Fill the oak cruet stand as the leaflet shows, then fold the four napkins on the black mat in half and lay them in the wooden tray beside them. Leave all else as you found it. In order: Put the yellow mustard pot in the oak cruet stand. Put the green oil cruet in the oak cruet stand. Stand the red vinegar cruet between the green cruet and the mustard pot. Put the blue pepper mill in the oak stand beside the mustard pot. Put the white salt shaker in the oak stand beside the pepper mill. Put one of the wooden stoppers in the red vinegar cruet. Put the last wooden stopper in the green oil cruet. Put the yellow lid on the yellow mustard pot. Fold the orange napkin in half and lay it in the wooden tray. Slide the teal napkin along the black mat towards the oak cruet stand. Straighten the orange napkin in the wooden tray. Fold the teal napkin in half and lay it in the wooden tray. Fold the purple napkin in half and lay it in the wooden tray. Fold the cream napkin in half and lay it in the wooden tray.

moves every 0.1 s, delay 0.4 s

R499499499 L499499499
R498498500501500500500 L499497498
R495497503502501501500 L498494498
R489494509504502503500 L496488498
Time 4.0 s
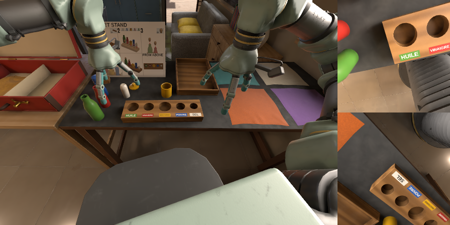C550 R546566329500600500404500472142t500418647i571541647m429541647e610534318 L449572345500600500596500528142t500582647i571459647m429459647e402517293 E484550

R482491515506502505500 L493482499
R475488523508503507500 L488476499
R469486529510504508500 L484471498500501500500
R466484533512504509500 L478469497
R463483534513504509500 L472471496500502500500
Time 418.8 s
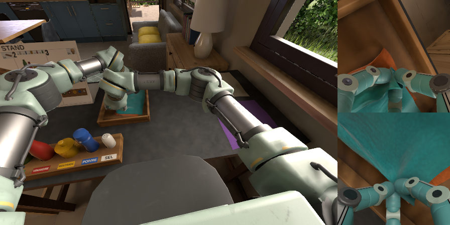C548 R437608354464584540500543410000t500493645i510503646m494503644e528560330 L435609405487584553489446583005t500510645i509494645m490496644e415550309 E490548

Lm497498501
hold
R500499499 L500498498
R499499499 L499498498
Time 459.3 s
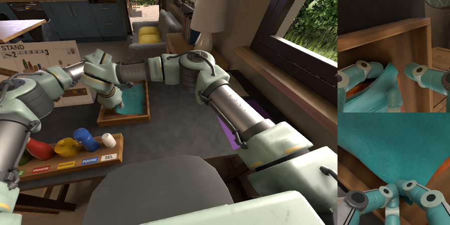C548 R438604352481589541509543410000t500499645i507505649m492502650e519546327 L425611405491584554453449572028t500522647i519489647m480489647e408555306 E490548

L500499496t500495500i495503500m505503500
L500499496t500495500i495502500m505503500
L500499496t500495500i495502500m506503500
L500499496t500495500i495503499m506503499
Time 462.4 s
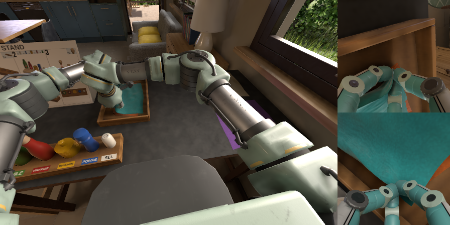C548 R438603353481589541509543410000t500499645i507506649m492502650e520546327 L425610403491584554456448573000t500507649i510495649m494498649e405554305 E490548

R505493500 L507485499499505503500
R505493500 L508485499500505503500
R504493499 L509485499500505503500
R504493499 L510484499500505504500
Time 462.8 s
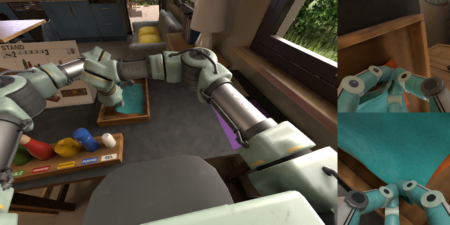C548 R439602353481589541509543410000t500499645i507506649m491502650e521545327 L426607402491584554461448576000t500507648i510495649m494498649e405551305 E490548

R504493499 L510484499499506504500
R504493500 L510485499499505504500
R503494500 L508487500499505503500
L507489500
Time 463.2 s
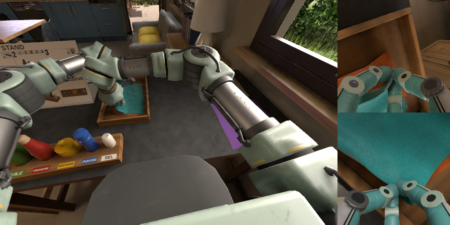C548 R440600353481589541509543410000t500499645i507506649m491502650e522543328 L429602403491584554467447578000t500507648i509495649m494498649e406548306 E490548

R502497499 L504492499500502501500
hold
hold
hold
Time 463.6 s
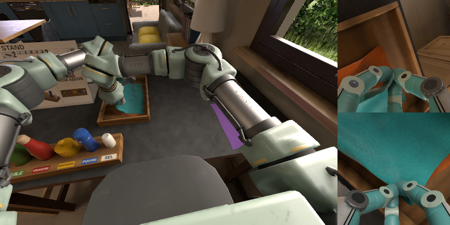C548 R441598353481589541509543410000t500499645i506506649m491501650e523542328 L431598403491584553473446580000t500507648i509494649m494498649e408545306 E490548

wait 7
R503496499 L504497499
R505493500 L506493499500501500500
R510487500499500500500 L511487500
R515482501 L515482500500502500500
R519477501498500500500 L520477500500502500500
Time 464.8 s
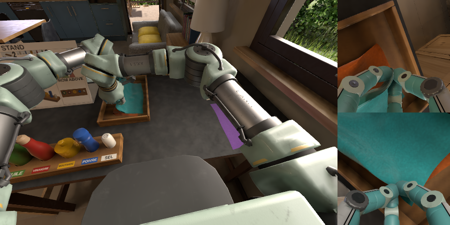C548 R441598353481589541509543410000t500499645i506506649m491501650e523542328 L432598403491584554474446580000t500507648i509494649m494498649e409545306 E490548

R522473501498500500500 L523473501500503500500
R523471501497500500500 L525471501500503500500
R524470501 L525471501501503500500
R525471501497499499500 L526471500500503500500
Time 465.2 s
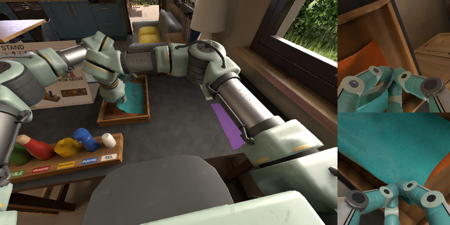C548 R444594353481589540509543410000t500499645i506506649m491501650e527539328 L435594403492584554475446581000t500507648i509494649m494498649e411542307 E490548

R526472501 L526473500500503500500
R529475500497499499500 L530474499500503500500
R533477499497500498500 L532477497499503499500
R536480497496500498500 L536479496
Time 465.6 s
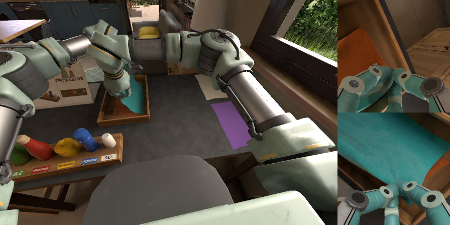C548 R451586354481590538509540409000t500499645i506506649m491501650e534533329 L442585404494584554477446581000t500507648i509494649m494498649e416537308 E490548

R538482496496500498500 L538481495498502498500
R539483495496500498500 L540483494
R540484495496499497500 L541484494498502498500
R540485494496499497500 L540486493498501498500
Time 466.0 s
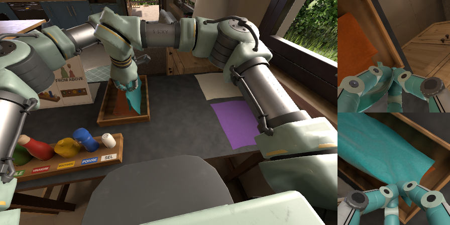C548 R460578354482592535511537408000t500499645i506506649m491501650e542528329 L452578404496584554480447582000t500506648i509494649m494498649e423533309 E490548

R540488492496499497500 L540488492498501497500
R539492489496500497500 L540491489497501497500
R539494487497500497500 L540494487497501497500
R539497486497500497500 L540497485497501497500
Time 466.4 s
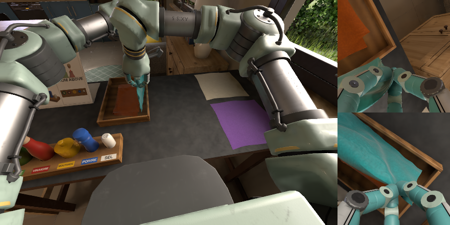C548 R473573353484594531512533406000t500499645i506507649m491501650e553524329 L464573403499585552480449584000t500506648i509494649m493498649e432530311 E490548

R540498485497500497500 L539498483496501497500
R540499484497500497500 L539499483496501497500
R540499484497500496500 L540499483496501497500
R540500484497500496500 L539500483496500497500
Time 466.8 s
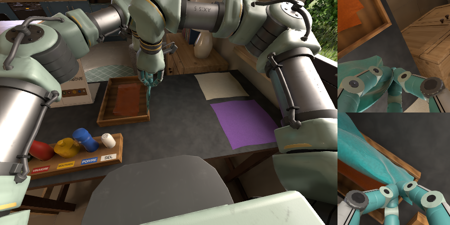C548 R485571350486595527513529405000t500499645i506507649m491501650e564522327 L477570400502587549480452586000t500506648i509494649m493498649e440528311 E490548

R539500484497500496500 L540500483497500496500
R539500484497500497500 L539500483497501496500
R539500484497500497500 L539500483497501496500
R539499484497500497500 L539500482496501497500
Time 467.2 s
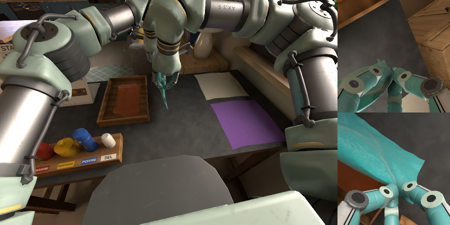C548 R498571345490596524514526404000t500499645i506507649m491501650e575521325 L490570395506589545479457588000t500506648i509494649m493498649e447527311 E490548

R539500484497500497500 L539499483496501497500e529502498
R537500484497500496500 L537500483497501497500e528501499
R535501485497500497500 L534501485497501497500e528502498
R530503487498500497500 L529504486e525505498
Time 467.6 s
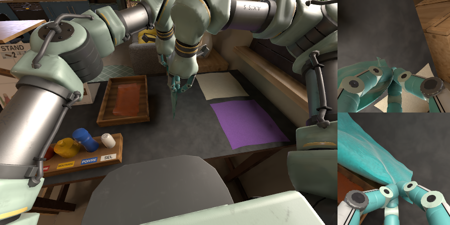C548 R511571340493597521515522404000t500499645i506507649m491501650e586522321 L503571390509590542478461589000t500506648i509494649m493498649e454528311 E490548

R525504489498500498500 L524505489498500498500
R519506491 L518506491
R514508493 L513508493499500499500
R511509495 L510509494
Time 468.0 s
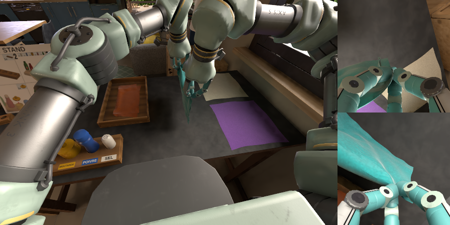C548 R522571338496598518517519403000t500499645i506507649m491501650e594520320 L514570388512592538477465591000t500506648i509494649m493498649e461526312 E490548

R509509495 L509509495499501500500
R509510496 L508510495
R507510496 L507511495
R504512496 L503512495499500500500
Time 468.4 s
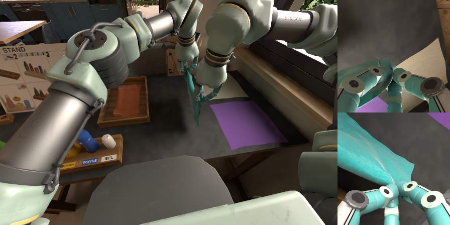C548 R528573336497599517517517403000t500499645i506507649m491501650e599523318 L520573386513592537477467591000t500506648i509494649m493498649e465528312 E490548

R500513496501500501500 L499514495499500501500
R495515496501500502500 L494516495
R491517496501500503500 L490517496499500502500
R489518496501500503500 L487519496499500503500
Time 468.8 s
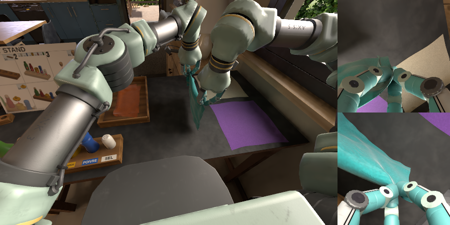C548 R532577335497599517517517403000t500499645i506507649m491501650e602525317 L523577385514592536477468592000t500506648i509494649m493498649e467531312 E490548

R487519496501500503500 L486519496499500503500
R487519496501500503500 L486519496499500503500
R486519496501500504500 L486519496499500503500
R486518496501500504500 L485518496498500503500
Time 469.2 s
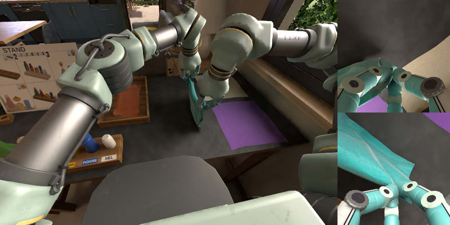C548 R530582334495598518516518403000t500499645i506507649m491501650e602529318 L521582384512593535478469592000t500506648i509494649m493498649e464533314 E490548

R485518496501500504500 L485517495498500504500
R484517496501500504500 L483516495498500504500
R483516496500500504500 L483516495498500505500
R482515496500500504500 L482516495498500505500
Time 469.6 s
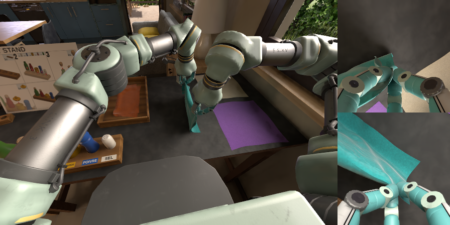C548 R526589333491598519516520403000t500499645i505507649m491501650e600534321 L517589383509594533479469593000t500506648i509494649m493498649e460536315 E490548

R482515496500500504500 L482516495498500505500
R482514496500500504500 L481515496498500505500
R481514495500500504500 L481515496498500505500
R481514495500500504500 L482514496498501505500
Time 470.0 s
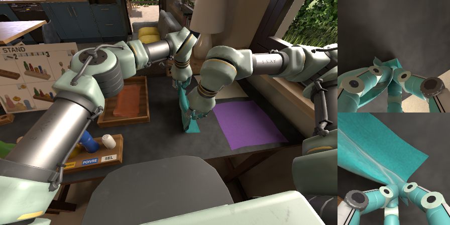C548 R521595332487597519515521403000t500499645i504508649m491501650e598539323 L512595382504595531480470593000t500506648i509494649m493498649e457538315 E490548

R482514496500500504500 L482514495498500505500
R482513496500500504500 L482512496498500506500
R483511496500500504500 L483512495498500506500
R483510496500500504500 L484510496498500507500
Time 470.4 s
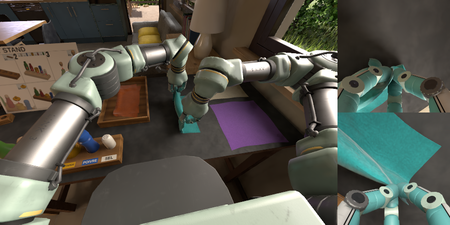C548 R515600331483597519514521403000t500499645i504508649m491501650e594543326 L506600381499596529482471594000t500506648i509494649m493498649e455539316 E490548

R484508496500500503500 L484509495498500507500
R484508496500500503500 L484508496498500507500
R484508496500500503500 L485508496498500507500
R484508496500500503500t500497502i499494498m505501497 L484508496498500507500
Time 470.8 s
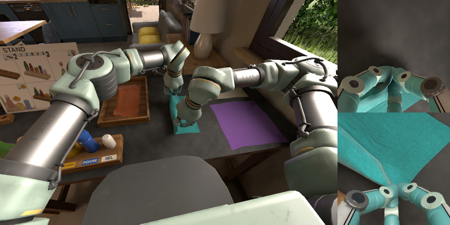C548 R510604330479596518513521403000t500499645i504508649m491501650e591548328 L501605380493596527484472595000t500506648i509494649m493498649e453541316 E490548

R484508496500500503500 L485508496498500507500
R486507497500500503500t500496501i500495498 L485508496498500507500
R487506497500500503500 L487507496499500507500
R490505497i497495497m507500496 L490505497499500505500
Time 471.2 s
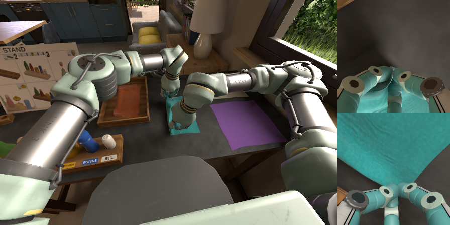C548 R504607329475595518512522403000t500499645i504508649m491501650e587551329 L496608379485596524486474595000t500506648i509494649m493498649e454541316 E490548

R492503498t500499500i495494496m509499495 L493503498
R495501498500500501500t500504499i489491494m516495493 L495502498500500502500
Rt500507496i485488490m521492489
Rt500509495i482486488m524490487
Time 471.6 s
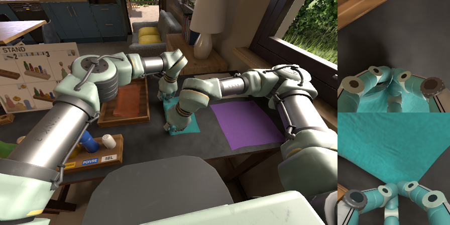C548 R500610329472594518511522403000t500497645i507507649m490502650e585554330 L491611378478595523488474596000t500506648i509494649m494498649e454542316 E490548

Rt500510495m524490486
hold
hold
hold
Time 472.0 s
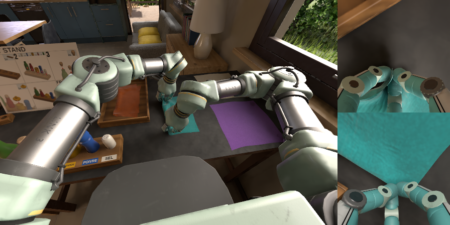C548 R499611329471594518511522403000t500498645i505507648m491502649e584555331 L490611378476594523489474596000t500506648i510494649m494498649e454542316 E490548

hold
R498499499
hold
hold
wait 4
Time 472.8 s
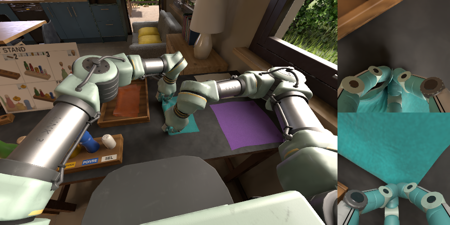C548 R498611329471594518511522403000t500499645i504508648m491501650e584555331 L490611378476594523489474596000t500506648i510494649m494498649e454542316 E490548

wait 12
Lt500490493i484510489m514507490
L498499498t500506497i499501495m499498496
L497499498t500521499i514492497m483488498
L496498498t500525499i519489498m478485499
L496498498t500522500i520488500m475484500
L495498497500500499500t500510500i511494500m477487501
L494498498i504498500m491495500
L492497497m499500501
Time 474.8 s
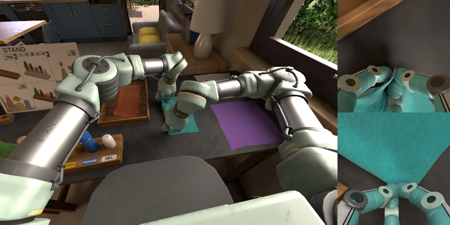C548 R498611329471594518511522403000t500499645i504508648m491501650e584555331 L489612378476594522489474596014t500518647i514492646m490495645e454542316 E490548

L492498497500500498500
L491498497m503502501
L491498498
L492498497500500499500
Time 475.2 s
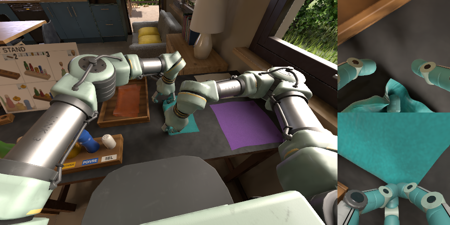C548 R498611329471594518511522403000t500499645i504508648m491501650e584555331 L488611378476595522489474596053t500533647i529483646m468481645e452541316 E490548

L492497497500500498500
L492496497
L494492498501500498500
L496488498501500497500
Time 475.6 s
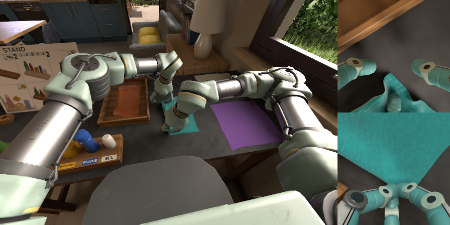C548 R498611328471594518511522403000t500499645i504508648m491501650e584555331 L486611377478595522488475596051t500533647i529483646m471483647e448541317 E490548

L497484498502500497500
L498482498502500496500
L498481498502500496500
L499481499502500496500
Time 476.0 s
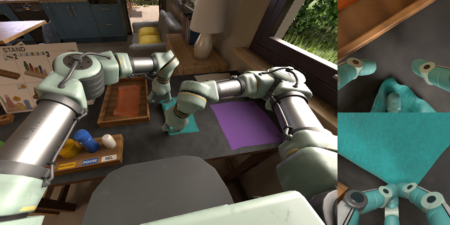C548 R498611328471594518511522403000t500499645i504508648m491501650e584555331 L484610377479595523488475596050t500533647i529483646m471484647e444539316 E490548

L505484499502500496500
L510487500502500496500
L516491501502500496500
L519493502502500496500
